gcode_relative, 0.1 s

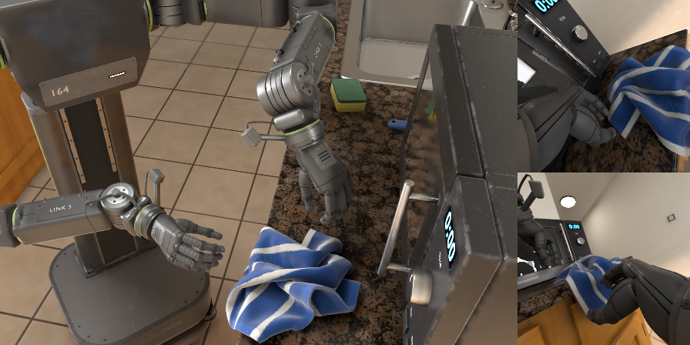R 518 57 878, 55 78 -30, 81 -41 41, 47, tips 13 10 104, 18 69 106, 3 69 105, -10 70 102, -23 71 92. L 618 192 974, 2 0 -100, -99 -14 -2, 21, tips 13 -24 104, 18 -57 105, 3 -58 105, -10 -59 102, -23 -61 92. Camera 1014 -197 1545, -61 42 -67, 55 83 2

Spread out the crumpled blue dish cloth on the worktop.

T1 G91 G1 X0.9 Y2.0 Z-4.1 A2.6 B1.1 C-2.6 S46.9
T2 G91 G1 X3.4 Y-1.2 Z-2.6 A0.0 B0.0 C0.0 S25.4
